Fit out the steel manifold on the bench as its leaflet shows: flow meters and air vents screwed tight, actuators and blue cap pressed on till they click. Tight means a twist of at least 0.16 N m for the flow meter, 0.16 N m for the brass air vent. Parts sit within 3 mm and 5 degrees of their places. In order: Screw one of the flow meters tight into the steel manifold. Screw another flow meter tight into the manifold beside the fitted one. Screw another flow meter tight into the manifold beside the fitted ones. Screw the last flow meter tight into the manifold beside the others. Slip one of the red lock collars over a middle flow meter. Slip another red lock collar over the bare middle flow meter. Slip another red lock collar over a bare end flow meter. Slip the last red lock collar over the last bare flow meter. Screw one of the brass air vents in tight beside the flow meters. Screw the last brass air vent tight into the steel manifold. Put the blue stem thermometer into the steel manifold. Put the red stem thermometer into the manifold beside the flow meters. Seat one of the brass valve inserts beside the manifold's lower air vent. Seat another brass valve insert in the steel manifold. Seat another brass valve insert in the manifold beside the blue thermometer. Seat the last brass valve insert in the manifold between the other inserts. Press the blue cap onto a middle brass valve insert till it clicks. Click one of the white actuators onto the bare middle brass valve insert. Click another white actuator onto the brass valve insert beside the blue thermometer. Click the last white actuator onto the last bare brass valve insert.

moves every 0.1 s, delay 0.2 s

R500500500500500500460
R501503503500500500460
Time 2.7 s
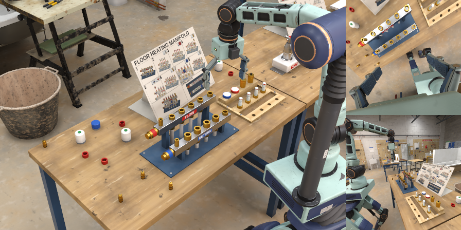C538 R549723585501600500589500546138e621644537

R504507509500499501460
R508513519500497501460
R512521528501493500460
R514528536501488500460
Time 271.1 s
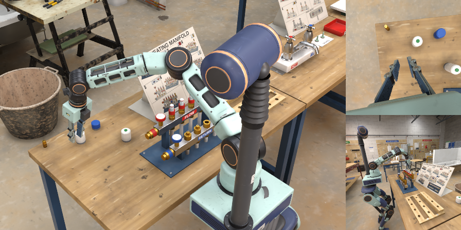C538 R402781581477596515555500583029e503700574

R447514519505497509500e469533483
R452513517503499506500e465539476
R464513513502499503500
R478512509
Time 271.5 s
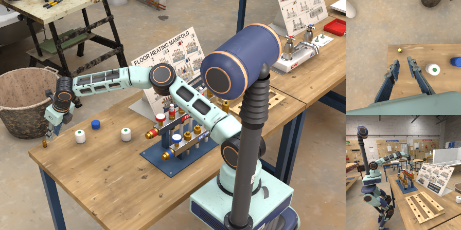C538 R378787589464591521551500586029e488716566

R490505506
R497501503
hold
hold
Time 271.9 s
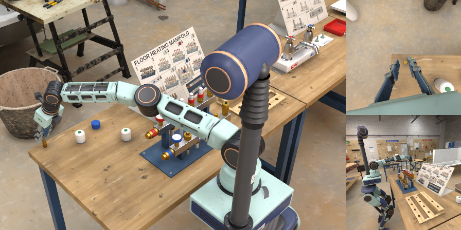C538 R370792592463590522550500587029e482723559

hold
hold
R499500501
hold
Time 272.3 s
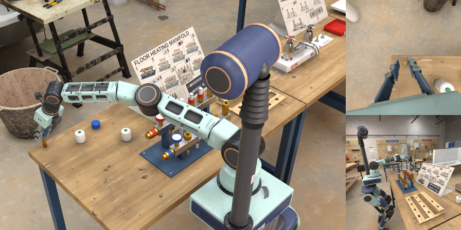C538 R370792592462590522550500587029e482723560

hold
hold
R500506501
R501512503
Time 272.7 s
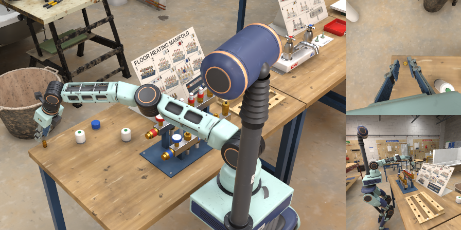C538 R370792593462590522550500586029e482723560

R501514502
R500511501
R500507500
hold
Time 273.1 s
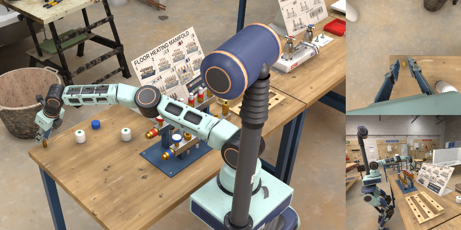C538 R370797593462590522550500586029e482726560

hold
R500500500500501500471
R500500500
hold
